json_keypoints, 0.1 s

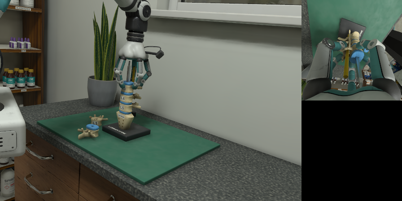R 549 186 199, -3 -2 -100, -95 30 2, 51, tips 0 -33 147, 29 -9 146, 21 29 147, -18 26 146, -32 -10 147. Base. Camera 87 -687 391, 52 82 -24, 85 -51 10
{"arm": {"points": [552.0, 187.6, 318.6, 582.6, 175.1, 197.9, 514.9, 196.3, 199.4], "thumb": [0.0, -33.1, 146.6], "index": [29.5, -8.9, 145.6], "middle": [20.8, 29.4, 146.9], "ring": [-18.4, 25.5, 146.0], "little": [-32.1, -10.4, 147.0]}, "base": [0.0, 0.0, 0.000]}

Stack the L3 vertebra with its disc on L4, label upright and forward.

{"arm": {"points": [552.1, 188.2, 318.4, 576.2, 177.8, 197.9, 521.6, 194.9, 199.0], "thumb": [0.0, -32.1, 146.6], "index": [28.5, -8.9, 145.6], "middle": [20.8, 28.3, 146.9], "ring": [-17.4, 25.5, 146.0], "little": [-31.1, -10.5, 147.0]}, "base": [0.0, -0.1, 0.000]}
